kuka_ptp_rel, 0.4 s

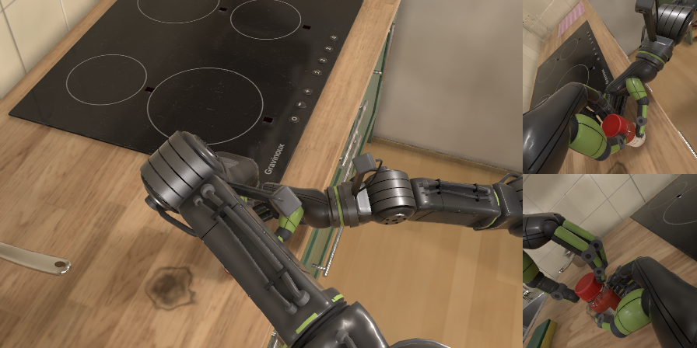R joints 28 3 -33 95 -1 -39 100, 605 58 53, 44 86 -23, 89 -46 -1, 35, tips 16 19 124, 21 69 125, 4 70 125, -12 68 122, -28 88 110. L joints 89 15 -72 46 107 -82 -59, 605 61 103, 0 2 -100, -3 100 2, 32, tips 21 -24 124, 20 -72 125, 4 -70 125, -12 -66 122, -27 -68 109. Torso joints 401. Camera 411 507 737, 22 -63 -74, -94 -34 1

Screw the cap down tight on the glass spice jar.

R: GRIP(20.7)
L: PTP_REL {A1 -0.34, A2 4.09, A3 -1.27, A4 8.83, A5 -2.81, A6 6.08, A7 12.24}
L: GRIP(64.1)
L: SET_thumb({thumb_x -4.1, thumb_y 24.4, thumb_z 0.3})
L: SET_index({index_x -0.1, index_y -17.2, index_z 0.0})
L: SET_middle({middle_x -0.2, middle_y -19.7, middle_z 0.1})
L: SET_ring({ring_x 0.0, ring_y -18.9, ring_z 1.0})
L: SET_little({little_x -0.1, little_y -20.9, little_z 0.0})
